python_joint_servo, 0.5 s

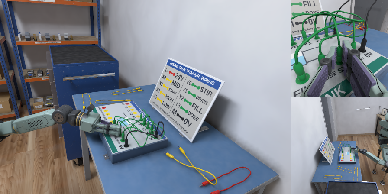R joints -78 53 94 134 116 31 4, 697 -172 81, 58 -80 -16, -81 -59 1, 11. Torso joints 582. Base. Camera 281 -705 560, 67 61 -43, 69 -72 6
arm.servo_j([-1.358, 0.927, 1.648, 2.342, 2.026, 0.546, 0.066])
arm.gripper.move(0.011)
torso.move(0.582)
base.move(0.000, 0.000, 0.000)

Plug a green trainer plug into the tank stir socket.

arm.servo_j([-1.353, 0.931, 1.653, 2.332, 2.018, 0.555, 0.070])
arm.gripper.move(0.000)
torso.move(0.581)
